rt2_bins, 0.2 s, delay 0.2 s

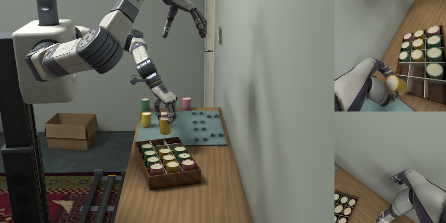R 519 -247 549, 0 0 -100, 100 0 0, 96, tips 15 -12 123, 21 106 124, 4 106 125, -13 107 122, -28 104 102. L 468 43 152, 0 0 -100, -76 65 0, 40, tips 15 -18 124, 23 -73 126, 6 -73 125, -10 -43 56, -22 -42 51. Base. Camera 393 -1598 786, 5 94 -34, 100 -6 -2

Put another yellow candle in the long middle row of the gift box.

0 128 128 128 128 128 128 0 128 128 128 128 128 128 128 128 128 128 128 128 128 128 128 124 110 126 128 128 135 189 128 128 128 128 128 128 128 128 128 128 128 128 128 128 128 128 128 128
